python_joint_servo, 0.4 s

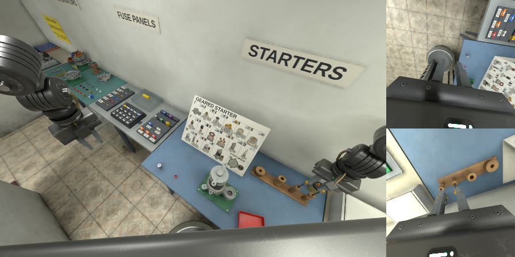R joints 96 89 -120 128 -70 -14 -6, 279 -498 195, 0 1 -100, 74 67 1, 25. L joints -46 140 37 129 -54 13 34, 420 320 356, 0 0 -100, 72 -69 0, 26. Torso joints 938. Base. Camera 125 -5 777, 62 -4 -78, -6 -100 0
right.servo_j([1.680, 1.546, -2.097, 2.228, -1.224, -0.239, -0.097])
right.gripper.move(0.025)
left.servo_j([-0.803, 2.445, 0.653, 2.255, -0.944, 0.224, 0.595])
left.gripper.move(0.026)
torso.move(0.938)
base.move(0.000, 0.000, 0.000)

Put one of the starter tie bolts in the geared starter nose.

right.servo_j([1.624, 1.632, -2.107, 2.057, -1.136, -0.214, -0.503])
